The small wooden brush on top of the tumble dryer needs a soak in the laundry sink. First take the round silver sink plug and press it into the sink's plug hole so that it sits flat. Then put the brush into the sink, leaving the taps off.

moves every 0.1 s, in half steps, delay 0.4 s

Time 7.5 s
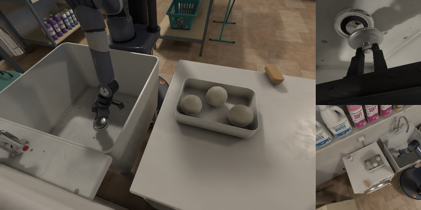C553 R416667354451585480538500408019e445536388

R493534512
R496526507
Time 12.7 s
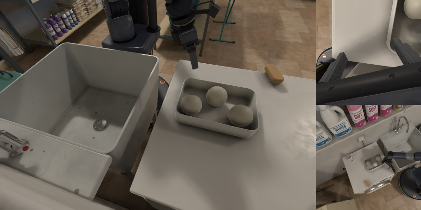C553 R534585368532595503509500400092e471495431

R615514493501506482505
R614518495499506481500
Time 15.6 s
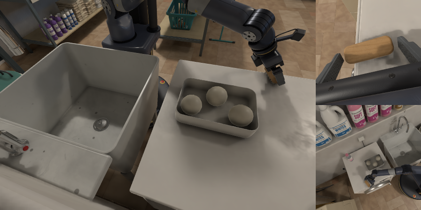C553 R613603366564577498497500400109e510537418

R497498501501498498460
R497498501501498498460
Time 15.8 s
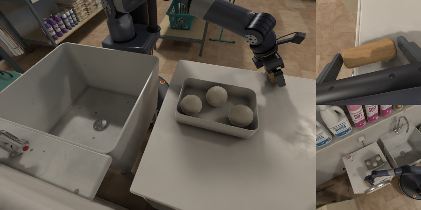C553 R615606366564577498497500400109e512541418

R498498499500500500460
R499498502500500500460
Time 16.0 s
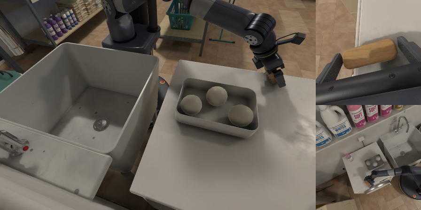C553 R615606366564577498497500400109e512541418

R499498502500500500490
R497498501498500499490
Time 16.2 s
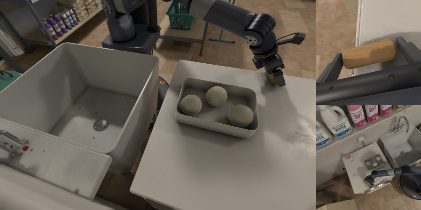C553 R615606366564577499498500400100e512541418

R497498501498500499490
hold
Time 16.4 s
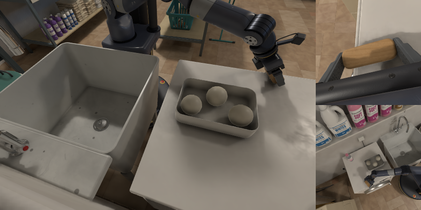C553 R615606366564577499498500400094e512542418

hold
hold
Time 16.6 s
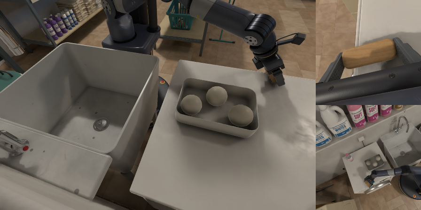C553 R615606366564577499498500400094e512542418

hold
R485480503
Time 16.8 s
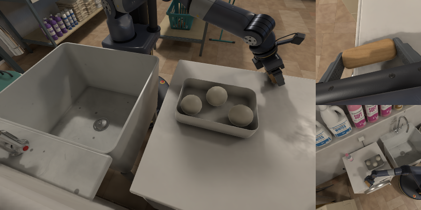C553 R615606366564576499498500400094e512541418

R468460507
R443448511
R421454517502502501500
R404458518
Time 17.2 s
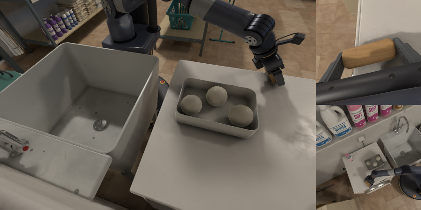C553 R615605366564577499498500400094e512541418

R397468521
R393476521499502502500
